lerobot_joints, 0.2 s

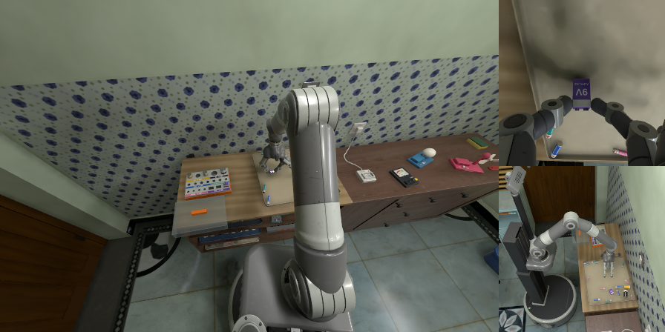R joints -12 41 -5 96 -12 59 67, 598 75 905, -13 -2 -99, 21 -98 0, 24, tips 0 -25 176, 30 122 159, 0 23 178, -30 120 161. Torso joints 788. Base. Camera 15 162 1652, 62 4 -78, 7 -100 0
{"j1.pos": -12.0, "j2.pos": 40.9, "j3.pos": -5.3, "j4.pos": 96.5, "j5.pos": -11.7, "j6.pos": 58.6, "j7.pos": 67.0, "grip.pos": 16, "thumb_x.pos": 0.0, "thumb_y.pos": -25.2, "thumb_z.pos": 176.0, "index_x.pos": 30.3, "index_y.pos": 122.1, "index_z.pos": 159.4, "middle_x.pos": 0.0, "middle_y.pos": 22.6, "middle_z.pos": 178.1, "ring_x.pos": -30.3, "ring_y.pos": 119.8, "ring_z.pos": 161.2, "t1.pos": 788.4, "forward.pos": 0.0, "left.pos": 0.0, "turn_left.pos": 0.0}

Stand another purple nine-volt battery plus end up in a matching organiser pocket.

{"j1.pos": -12.7, "j2.pos": 47.6, "j3.pos": -6.1, "j4.pos": 84.9, "j5.pos": -17.6, "j6.pos": 75.4, "j7.pos": 62.4, "grip.pos": 14, "thumb_x.pos": 0.0, "thumb_y.pos": -24.2, "thumb_z.pos": 175.0, "index_x.pos": 30.3, "index_y.pos": 122.3, "index_z.pos": 159.3, "middle_x.pos": 0.0, "middle_y.pos": 21.2, "middle_z.pos": 177.8, "ring_x.pos": -30.3, "ring_y.pos": 120.3, "ring_z.pos": 161.3, "t1.pos": 788.4, "forward.pos": 0.0, "left.pos": 0.0, "turn_left.pos": 0.0}
